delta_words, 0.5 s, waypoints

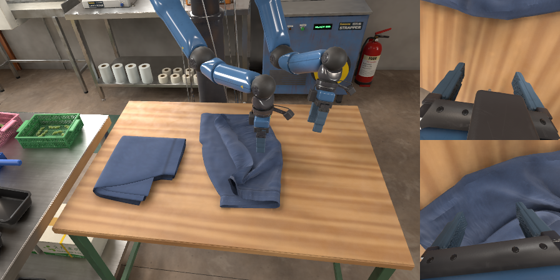R 130 733 800, 1 100 -2, -22 -2 -98, 90. L 312 680 810, -22 92 -31, 10 34 93, 90. Base. Camera 786, -5 67 74, 100 8 0

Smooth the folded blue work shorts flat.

R left 9 down 23 near 1 tipaway 1 ccw 3 tipleft 1 L right 0 B500500500
